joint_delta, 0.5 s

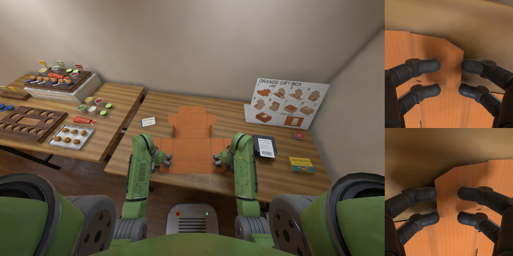R joints 3 -35 51 93 136 140 36, 366 -174 874, 0 15 -99, -1 99 15, 23, tips 18 -21 132, 18 18 131, -18 18 131, -18 -21 132. L joints 2 -43 64 83 141 132 42, 365 170 874, 0 -15 -99, -1 99 -15, 23, tips 18 22 132, 18 -18 130, -18 -18 131, -18 21 132. Torso joints 763. Base. Head 0 54. Camera 105 0 1600, 58 0 -81, 0 -100 0

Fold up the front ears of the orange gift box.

R444483576507464615497495t500506498i500500500m500500500r500505497 L444488561519481602511494t500494497i500500500m500500499r500494498 B500500500
